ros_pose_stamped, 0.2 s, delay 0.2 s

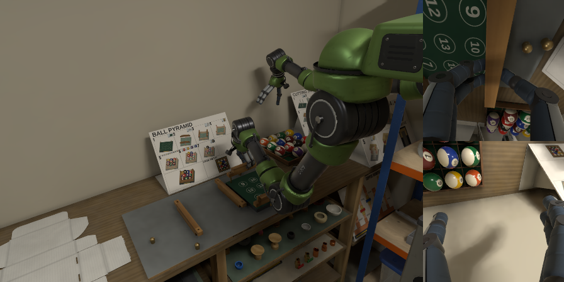R 832 -214 288, 16 31 -94, -10 95 30, 126, tips 0 -75 146, 12 74 147, -12 74 147. L 637 78 98, -5 -26 -96, 100 0 -5, 14, tips 0 16 144, 12 -16 146, -12 -16 146. Base. Camera -251 716 741, 80 -42 -43, -49 -87 -8
right_pose: {position: {x: 0.8320, y: -0.2142, z: 0.2882}, orientation: {x: -0.040, y: 0.983, z: 0.155, w: 0.087}}
right_gripper: {position: 0.1261}
right_thumb: {thumb_x: 0.0000, thumb_y: -0.0749, thumb_z: 0.1456}
right_index: {index_x: 0.0115, index_y: 0.0737, index_z: 0.1467}
right_middle: {middle_x: -0.0115, middle_y: 0.0737, middle_z: 0.1467}
left_pose: {position: {x: 0.6373, y: 0.0784, z: 0.0977}, orientation: {x: 0.699, y: 0.703, z: -0.111, w: 0.074}}
left_gripper: {position: 0.0141}
left_thumb: {thumb_x: 0.0000, thumb_y: 0.0156, thumb_z: 0.1441}
left_index: {index_x: 0.0115, index_y: -0.0155, index_z: 0.1462}
left_middle: {middle_x: -0.0115, middle_y: -0.0156, middle_z: 0.1460}
base: {forward: 0.0000, left: 0.0000, turn_left: 0.000}

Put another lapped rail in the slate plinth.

right_pose: {position: {x: 0.8318, y: -0.2142, z: 0.2884}, orientation: {x: -0.040, y: 0.983, z: 0.155, w: 0.088}}
right_middle: {middle_x: -0.0115, middle_y: 0.0736, middle_z: 0.1468}
left_pose: {position: {x: 0.6375, y: 0.0783, z: 0.0809}, orientation: {x: 0.699, y: 0.703, z: -0.111, w: 0.075}}
left_gripper: {position: 0.0000}
left_thumb: {thumb_x: 0.0000, thumb_y: -0.0010, thumb_z: 0.1371}
left_index: {index_x: 0.0115, index_y: 0.0004, index_z: 0.1393}
left_middle: {middle_x: -0.0115, middle_y: 0.0003, middle_z: 0.1391}
base: {forward: 0.0002, left: 0.0002, turn_left: 0.000}
